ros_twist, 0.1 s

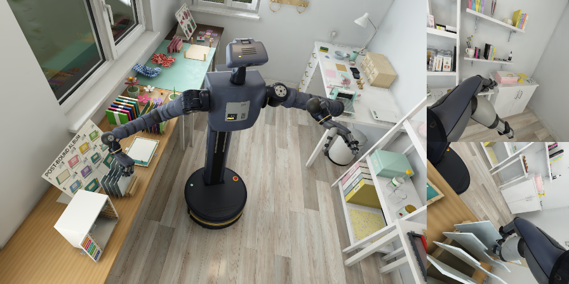R 166 -607 137, 36 -24 -90, 39 92 -9, 0, tips 15 40 124, 24 54 125, 7 53 125, -10 40 61, -21 40 55. L 493 330 551, 78 -23 -58, -41 -89 -20, 96, tips 15 12 123, 21 -106 124, 4 -106 125, -13 -107 122, -28 -104 102. Base. Camera 996 -380 1263, -65 20 -74, 21 97 8

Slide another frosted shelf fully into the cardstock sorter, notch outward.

right_twist: {linear: {x: 0.000, y: 0.004, z: 0.079}, angular: {x: 0.00, y: 0.00, z: 0.00}}
right_gripper: {position: 0.000}
right_thumb: {thumb_x: 0.000, thumb_y: 0.000, thumb_z: 0.000}
right_index: {index_x: 0.000, index_y: 0.000, index_z: 0.000}
right_middle: {middle_x: 0.000, middle_y: 0.000, middle_z: 0.000}
right_ring: {ring_x: 0.000, ring_y: 0.000, ring_z: 0.000}
right_little: {little_x: 0.000, little_y: 0.000, little_z: 0.000}
left_twist: {linear: {x: 0.000, y: 0.000, z: 0.000}, angular: {x: 0.00, y: 0.00, z: 0.00}}
left_gripper: {position: 0.096}
left_thumb: {thumb_x: 0.000, thumb_y: 0.000, thumb_z: 0.000}
left_index: {index_x: 0.000, index_y: 0.000, index_z: 0.000}
left_middle: {middle_x: 0.000, middle_y: 0.000, middle_z: 0.000}
left_ring: {ring_x: 0.000, ring_y: 0.000, ring_z: 0.000}
left_little: {little_x: 0.000, little_y: 0.000, little_z: 0.000}
cmd_vel: {linear: {x: 0.000, y: 0.000}, angular: {z: 0.00}}
